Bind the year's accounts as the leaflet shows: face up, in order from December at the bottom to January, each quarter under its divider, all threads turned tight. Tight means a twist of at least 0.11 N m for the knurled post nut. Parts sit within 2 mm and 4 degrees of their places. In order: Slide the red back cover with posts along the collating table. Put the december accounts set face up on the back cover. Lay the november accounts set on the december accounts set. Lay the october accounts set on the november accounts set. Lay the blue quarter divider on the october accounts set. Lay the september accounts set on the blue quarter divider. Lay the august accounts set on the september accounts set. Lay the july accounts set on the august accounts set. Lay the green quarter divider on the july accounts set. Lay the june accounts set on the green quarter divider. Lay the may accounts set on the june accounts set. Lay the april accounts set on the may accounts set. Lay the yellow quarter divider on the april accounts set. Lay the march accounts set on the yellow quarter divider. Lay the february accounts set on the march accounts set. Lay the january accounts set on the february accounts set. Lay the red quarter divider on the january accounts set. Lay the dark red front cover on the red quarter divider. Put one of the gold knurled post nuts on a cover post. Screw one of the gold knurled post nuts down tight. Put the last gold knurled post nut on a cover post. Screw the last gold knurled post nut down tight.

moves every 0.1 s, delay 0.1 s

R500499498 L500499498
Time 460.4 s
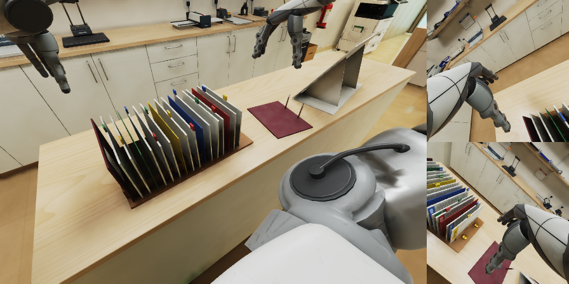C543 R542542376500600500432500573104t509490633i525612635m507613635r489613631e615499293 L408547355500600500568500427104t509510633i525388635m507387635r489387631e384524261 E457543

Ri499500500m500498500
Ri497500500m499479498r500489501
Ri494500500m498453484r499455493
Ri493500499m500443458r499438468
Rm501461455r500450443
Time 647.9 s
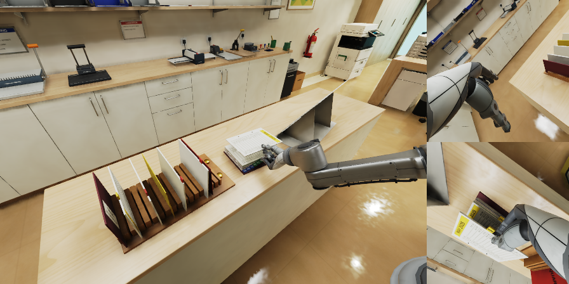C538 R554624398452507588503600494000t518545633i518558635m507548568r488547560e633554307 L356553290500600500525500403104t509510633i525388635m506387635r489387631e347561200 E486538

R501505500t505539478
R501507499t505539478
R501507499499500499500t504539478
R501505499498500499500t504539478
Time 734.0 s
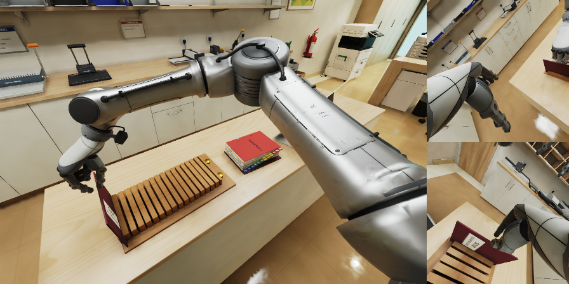C538 R419600326500600500419500441000t517539634i517562635m507547580r489544571e523528340 L357553290500600500525500403104t509510633i525388635m506387635r489387631e347560201 E486538

hold
hold
hold
hold
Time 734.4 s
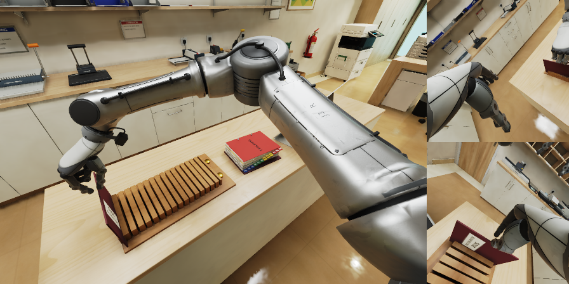C538 R419600326500600500419500441000t517539634i517562635m507547580r489544571e523527339 L357553290500600500525500403104t509510633i525388635m506387635r489387631e348560201 E486538

hold
hold
R502499498
hold
R502499499
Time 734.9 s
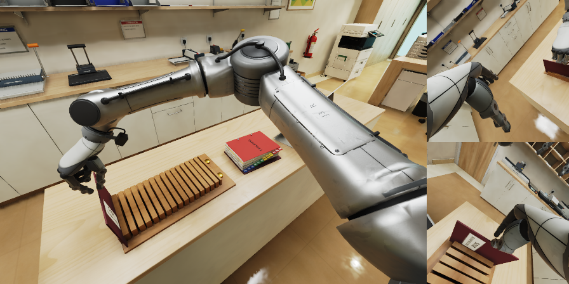C538 R419600326500600500419500441000t517539634i517562635m507547580r489544571e523527339 L357553290500600500525500403104t509510633i525388635m506387635r489387631e347560201 E486538

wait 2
R502501499
R502503499
R502507500
R502510500
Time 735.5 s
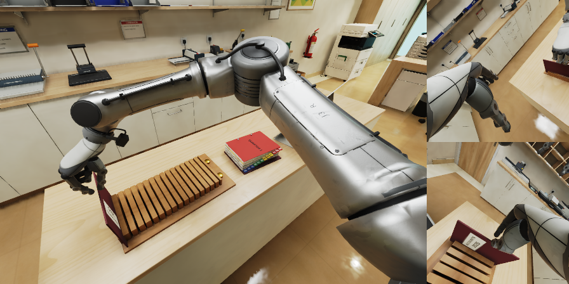C538 R420601326500600500419500441000t517539634i517562635m507547580r489544571e523528340 L357553290500600500525500403104t509510633i525388635m506387635r489387631e347560201 E486538

R502511499
R502511499
R503511500
R504510501
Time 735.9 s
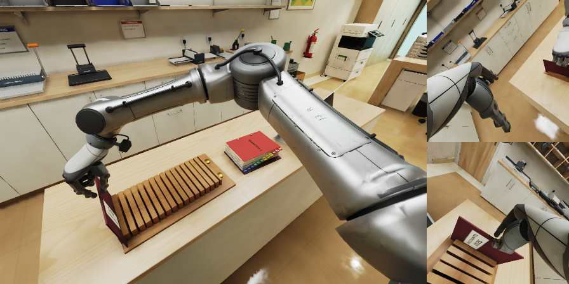C538 R420606327500600500419500441000t517539634i517562635m507547580r489544571e523531340 L357553290500600500525500403104t509510633i525388635m506387635r489387631e348560201 E486538

R504507501
R504504501
hold
hold
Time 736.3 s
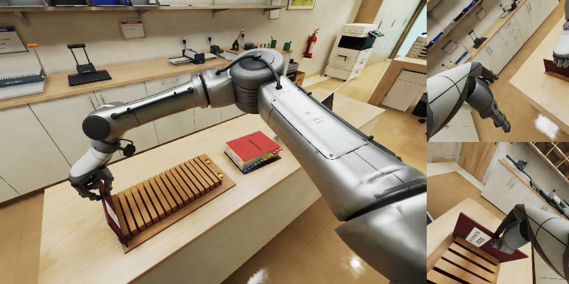C538 R421609327500600500419500441000t517539634i517562635m507547580r489544571e524533341 L357553290500600500525500403104t509510633i525388635m506387635r489387631e347560201 E486538

R501499499
hold
Rt500501500i500499500
Rt500504500i500495500
hold
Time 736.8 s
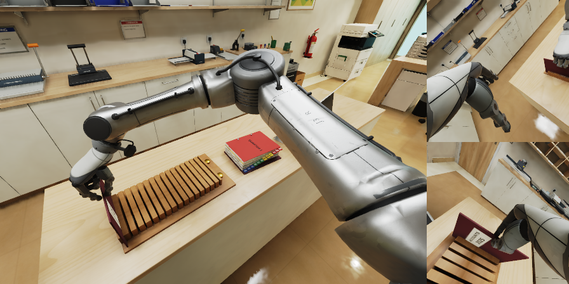C538 R421609327500600500419500441000t517540634i517561636m507547580r489544571e524533341 L357553290500600500525500403104t509510633i525388635m506387635r489387631e348560201 E486538

Rt501504500i501495500
Rt500507498i501492497
Rt503523490i505476488m500500497r500500498
Rt505537479i508464477r500500497
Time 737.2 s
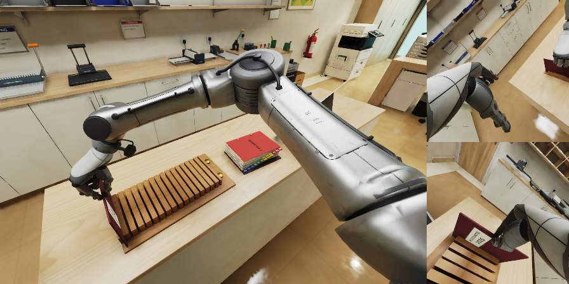C538 R421609327500600500419500441000t517542634i518558636m507547580r489544571e523533341 L357553290500600500525500403104t509510633i525388635m506387635r489387631e347560201 E486538

Rt506541476i509461474m500500496r500500497
R502498499t506540477m500500497r500500497
R502492499t505540477m500500497r500500497e498497499
R501484499t505539477m500500497r500500497e499492498
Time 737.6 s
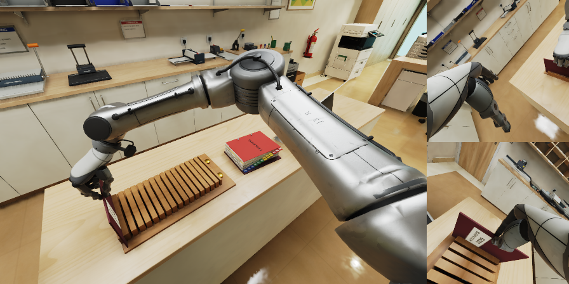C538 R421609327500600500419500441000t517544634i518557635m507547575r489544567e524532341 L357553290500600500525500403104t509510633i525388635m506387635r489387631e348560201 E486538

R501471499t505539477m500500497r500501497e500486497
R502458499t505539477m500500497r500501497e502481496
R502444500t505539477m500500497r500501497e503475494
R501435499t505539477m500500497e502472492
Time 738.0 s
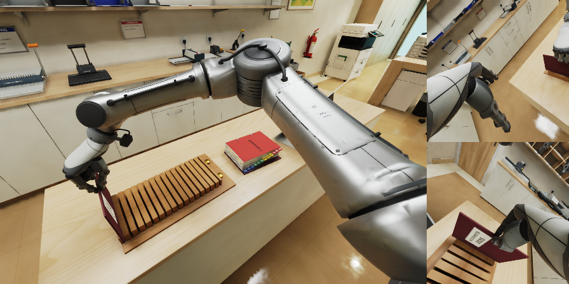C538 R421596327500600500419500441000t518544633i518557635m507547571r489545563e526524339 L357553290500600500525500403104t509510633i525388635m506387635r489387631e348560201 E486538

R501430499t505539477m500501497r500501498e500471490
R502430499t505539477e499472489
R508431502502498499500t505539477r500501499e501472488
R516437506505496499500t505539477e506473490
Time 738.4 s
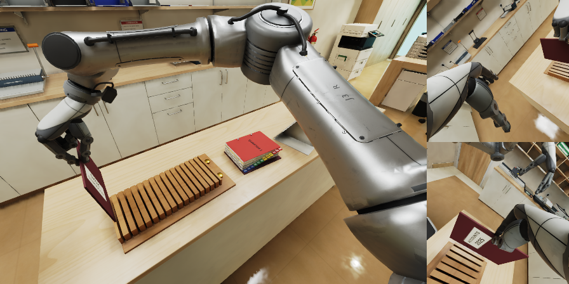C538 R421568327500600501419500441000t518544633i518557635m507548568r489546560e527511335 L357553290500600500525500403104t509510633i525388635m506387635r489387631e348560201 E486538

R534457515508494498500t505539477e519479496
R550480522511491497500t505539477e532487502
R559500526515489496500t505539477e539494505
R560511527518487495500t505539477e540496504
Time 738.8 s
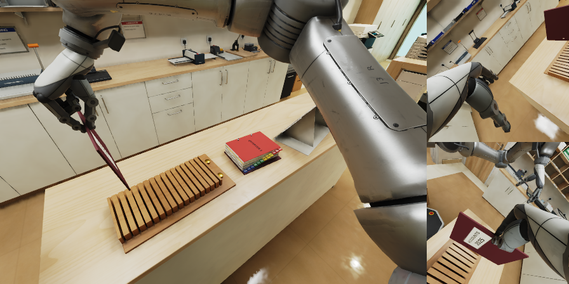C538 R436553335501599514426511434000t518544633i518557635m507548568r489546560e541504335 L357553290500600500525500403104t509510633i525388635m506387635r489387631e348560201 E486538

R559516526519486495500t505539477e540498503
R558516525519486494500t505539477e543499501
R559516525519486494500t505539477e543501500
R559517525519485495500t505539477e544503498
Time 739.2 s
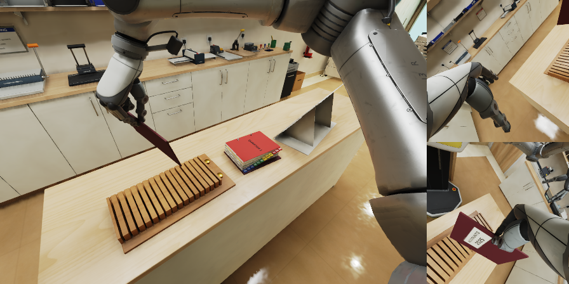C538 R463560349502590544443537427000t518544633i518557635m507548568r489546560e560503335 L357553290500600500525500403104t509510633i525388635m506387635r489387631e347561201 E486538

R560518526519485495500t505539477e547505496
R560517526519486495500t505539477e548507494
R559517526519486495500t505539477i509460474e549509492
R559518525520486495500t505539477
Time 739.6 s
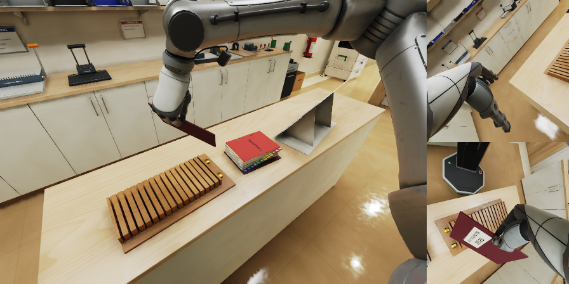C538 R483565359496577563459557429000t518544633i518557635m507548568r489546560e581506333 L357553290500600500525500403104t509510633i525388635m506387635r489387631e347561201 E486538

R560518526520486494500t505539477
R560518526519486495500t505539477
R560518527519486495500t505538477e553520479
R560518526520486495500t505538478e552521475
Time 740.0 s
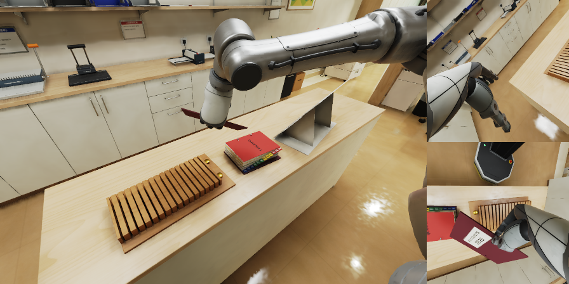C538 R510573373485555582479579443000t518544633i518557635m507548568r489546560e603513325 L356553290500600500525500403104t509510633i525388635m506387635r489387631e347561201 E486538

R560520525520486495500t505538478e551524471
R559523525520486495500t505538478
R557529524519485496500t505538478
R555535523519486496500t505538478
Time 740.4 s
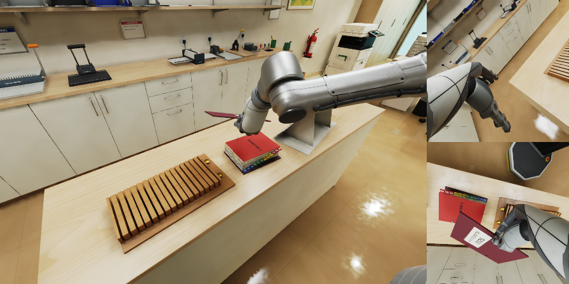C538 R533581385470533589494593464000t518544633i518557635m507548568r489546560e624524313 L356553290500600500525500403104t509510633i525388635m506387635r489387631e347561201 E486538

R551543519518487496500t505538478
R547550515517488496500t505538478
R539557509513490497500t505538478
R531560504510493498500t505538478
